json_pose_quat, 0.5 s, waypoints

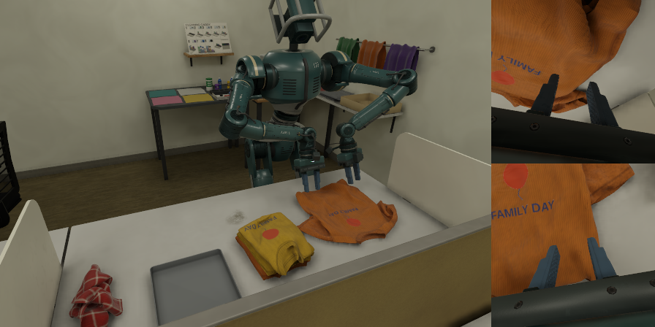R 399 -85 87, 37 0 -93, 3 -100 1, 40. L 400 116 85, 35 11 -93, -29 96 0, 40. Base. Camera 1232 -681 706, -83 32 -46, 36 93 0
{"right": {"position": [0.399, -0.085, 0.087], "rotation": [0.003, 0.982, 0.015, 0.190], "gripper": 0.040}, "left": {"position": [0.400, 0.116, 0.085], "rotation": [0.185, -0.146, 0.972, 0.029], "gripper": 0.040}, "base": [0.000, 0.000, 0.000]}

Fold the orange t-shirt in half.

{"right": {"position": [0.395, -0.085, 0.085], "rotation": [0.005, 0.982, 0.002, 0.190]}, "left": {"position": [0.395, 0.114, 0.081], "rotation": [0.189, -0.124, 0.974, 0.028]}}
